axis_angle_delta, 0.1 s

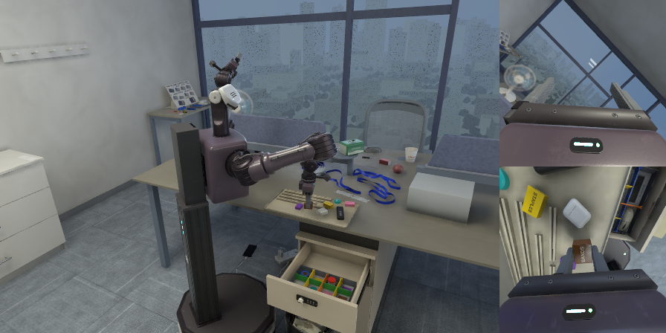R 425 -122 369, 1 0 -100, -63 -78 0, 33. L 295 442 999, 56 77 30, 46 -60 65, 110. Base. Camera -390 -1376 1179, 35 86 -38, 92 -40 -5

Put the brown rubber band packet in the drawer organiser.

right position: -0.9 -2.4 2.4; rotation: -0.30 0.32 -0.90 0.9; gripper: 3.1
left position: 0.0 0.1 0.0; rotation: -0.73 -0.68 0.04 0.1
